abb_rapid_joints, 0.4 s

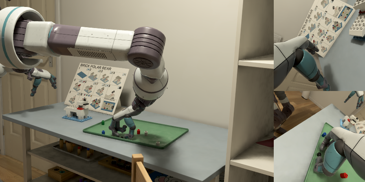R joints 98 92 -105 112 122 -45 -86, 439 -460 8, 0 0 -100, 18 98 0, 12, tips 24 35 133, 26 81 135, 9 54 93. L joints 76 52 -67 129 13 -74 40, 680 148 142, 40 26 -88, -84 48 -24, 119, tips 22 14 152, 30 -130 154, 6 -130 154. Torso joints 432. Camera -1048 -1081 567, 92 34 -20, 35 -94 3
T_ROB_R: MoveAbsJ [98.2,92.3,-104.7,111.7,121.7,-45.5,-85.7], vmax, fine, tool0;
T_ROB_R: g_MoveTo 12.4;
T_ROB_R: Set_thumb [24.1,34.8,133.2];
T_ROB_R: Set_index [25.9,81.2,135.0];
T_ROB_R: Set_middle [8.6,54.0,93.1];
T_ROB_L: MoveAbsJ [76.4,51.9,-66.9,129.1,12.5,-73.5,39.8], vmax, fine, tool0;
T_ROB_L: g_MoveTo 119.0;
T_ROB_L: Set_thumb [21.6,13.5,151.9];
T_ROB_L: Set_index [29.9,-129.7,153.6];
T_ROB_L: Set_middle [5.8,-130.2,154.5];
Set_torso [432.5];

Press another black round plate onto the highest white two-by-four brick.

T_ROB_R: MoveAbsJ [97.6,91.9,-105.0,111.2,121.9,-44.8,-86.4], vmax, fine, tool0;
T_ROB_R: Set_thumb [24.0,34.9,133.2];
T_ROB_R: Set_index [25.1,81.8,136.1];
T_ROB_R: Set_middle [8.8,54.0,92.9];
T_ROB_L: MoveAbsJ [76.5,51.9,-66.9,129.1,12.5,-73.5,39.8], vmax, fine, tool0;
